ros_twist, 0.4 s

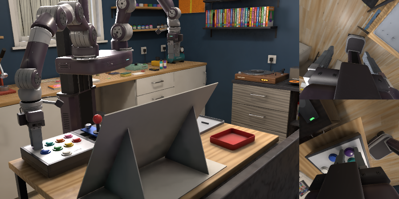R 172 -667 880, 0 -1 -100, -83 56 0, 32. L 380 189 1087, 0 0 -100, 0 -100 0, 94. Base. Camera 886 -1358 1263, -38 89 -25, 92 39 -3

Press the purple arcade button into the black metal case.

right_twist: {linear: {x: 0.000, y: 0.002, z: 0.003}, angular: {x: -0.01, y: 0.00, z: 0.00}}
right_gripper: {position: 0.047}
left_twist: {linear: {x: 0.000, y: 0.001, z: 0.000}, angular: {x: 0.00, y: 0.00, z: 0.00}}
left_gripper: {position: 0.094}
cmd_vel: {linear: {x: 0.000, y: 0.000}, angular: {z: 0.000}}
